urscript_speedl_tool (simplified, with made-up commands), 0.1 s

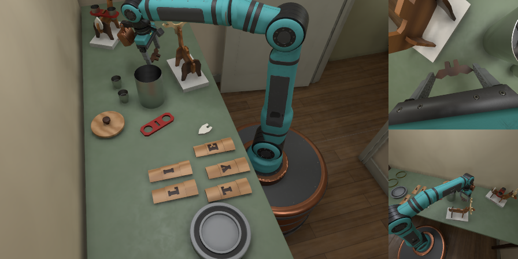R -180 769 1029, 18 98 8, -30 13 -95, 91. Camera 894, 0 78 62, 100 0 0

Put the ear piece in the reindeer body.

speedl(in_tool([0.080, -0.037, -0.090, 0.26, -0.88, 0.63]), a=5)
rq_move(67)
